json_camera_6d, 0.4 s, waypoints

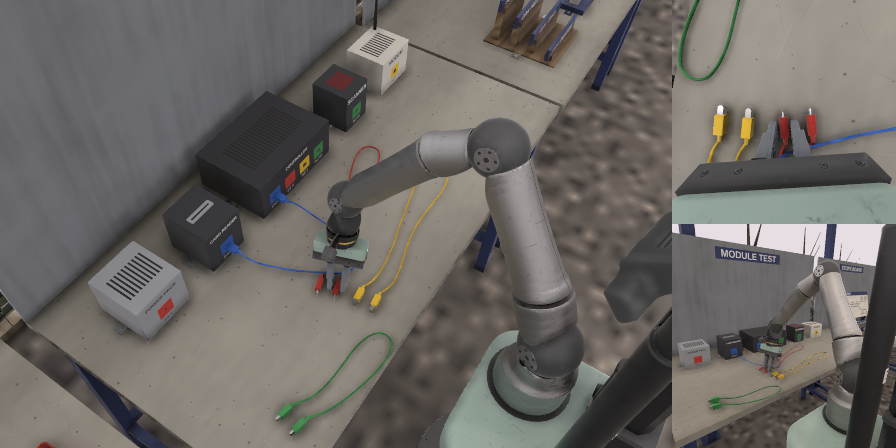R 2 133 1408, -8 82 57, -97 -20 15, 19. Camera 1217, 1 -61 -79
{"arm": {"position": [0.002, 0.133, 1.408], "rotation": [-0.237, 0.534, -0.811, -0.968, -0.203, 0.149], "gripper": 0.019}}

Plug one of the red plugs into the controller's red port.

{"arm": {"position": [0.002, 0.135, 1.411], "rotation": [-0.237, 0.536, -0.810, -0.968, -0.204, 0.148], "gripper": 0.019}}
